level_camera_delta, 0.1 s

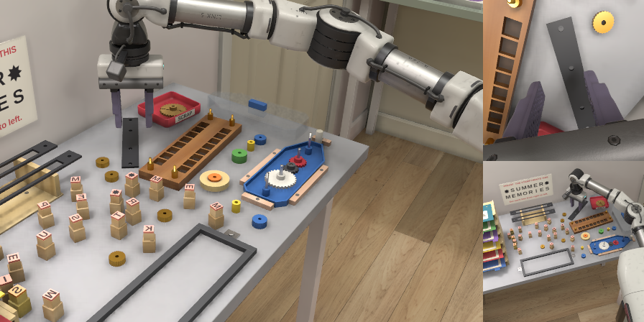R -172 533 977, 0 100 -1, -99 0 -11, 44. Camera 602, 3 53 85, 100 -5 0

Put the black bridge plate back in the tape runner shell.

R490523503501496500500
